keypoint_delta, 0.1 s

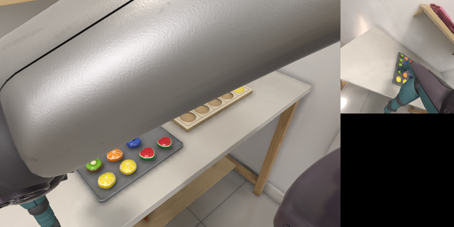R -167 299 186, 0 100 0, -53 0 85, 96, tips 15 -12 123, 23 106 124, 6 106 125, -10 40 66, -21 39 60. Camera 1256, 0 62 78, 100 0 0

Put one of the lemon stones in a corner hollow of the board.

R501529499499499500498499500t500500500i500500500m500500500r500500500l500500501
